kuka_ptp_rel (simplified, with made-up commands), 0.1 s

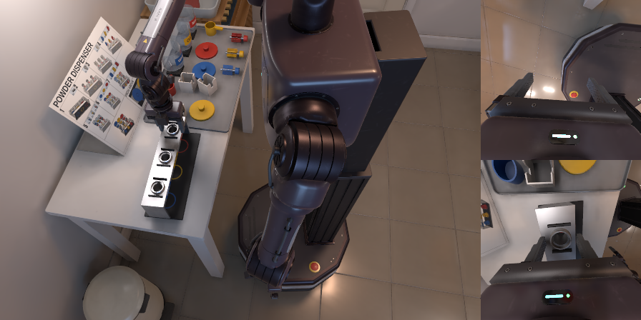R joints 84 36 -110 100 -67 -9 71, 437 -154 875, 0 -1 -100, -99 15 0, 61. L joints 16 25 -121 43 -2 -14 118, 116 274 472, 0 0 -100, 0 -100 0, 110. Torso joints 806. Base. Camera 168 521 1807, 4 -50 -87, -100 2 -6

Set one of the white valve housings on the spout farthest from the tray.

R: PTP_REL {A1 0.92, A2 0.99, A3 0.17, A4 1.26, A5 -0.72, A6 0.46, A7 -0.77}
L: PTP_REL {A1 0.01, A2 0.02, A3 0.00, A4 0.06, A5 0.00, A6 -0.05, A7 0.00}
